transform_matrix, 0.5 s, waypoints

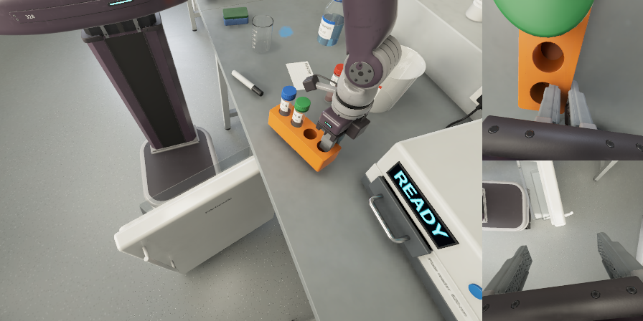R 484 -142 1065, 5 29 -96, 97 21 11, 94. L 459 439 873, 1 1 -100, -34 94 0, 13. Camera 704 160 1344, -48 13 -87, 28 96 -2
right matrix: -0.234 0.971 0.047 0.484 0.934 0.211 0.287 -0.142 0.269 0.111 -0.957 1.065; gripper: 0.094
left matrix: -0.939 -0.343 0.013 0.459 -0.343 0.939 0.005 0.439 -0.014 0.001 -1.000 0.873; gripper: 0.013

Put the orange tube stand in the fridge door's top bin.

right matrix: -0.233 0.971 0.048 0.484 0.934 0.210 0.288 -0.143 0.269 0.112 -0.957 1.065
left matrix: -0.613 -0.790 0.006 0.412 -0.790 0.613 0.004 0.316 -0.007 -0.002 -1.000 0.885; gripper: 0.000
